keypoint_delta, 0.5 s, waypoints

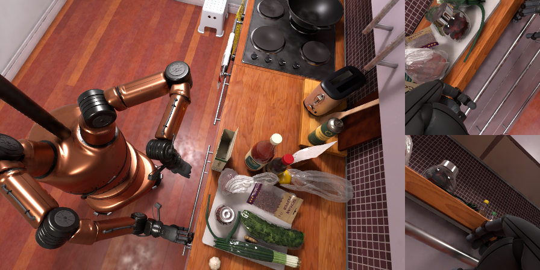R 1 1016 -28, 85 52 -3, 47 -79 -39, 40, tips 12 14 104, 17 66 106, 4 66 105, -11 65 102. L -43 905 194, -21 97 8, -92 -22 32, 50, tips 9 11 102, 12 -67 105, 5 -37 62, -8 -34 56. Camera 1833, 5 93 37, 100 -6 0

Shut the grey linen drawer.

R429456502502498499498505502t500500500i501499500m499500501r500500500 L499500500505500499497498502t500500501i500500500m500500501r500500500
